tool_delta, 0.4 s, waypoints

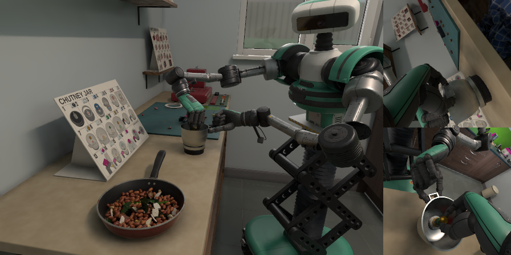R 21 339 1013, -3 100 2, 79 4 -62, 5, tips 15 33 124, 16 62 126, 7 44 66, -10 42 60, -21 41 54. L 87 350 1030, -92 31 -24, 25 -1 -97, 12, tips 15 -28 124, 15 -65 125, 6 -45 63, -10 -42 56, -22 -42 51. Base. Camera 1244, 1 32 95, 100 -3 0

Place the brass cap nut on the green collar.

R500500508501500500495t501507498i501492498m500500500r500500499l500500500 L500500500500500500488t504465484i506536483m500500500r500499499l501501500 B500500500
